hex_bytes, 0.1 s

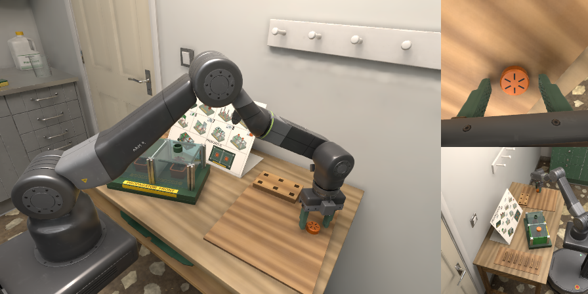R 303 567 549, 0 100 0, 99 0 11, 64. Base. Camera 600, 2 50 87, 100 -4 0

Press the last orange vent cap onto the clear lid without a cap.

80080080E8008008006B9800800800
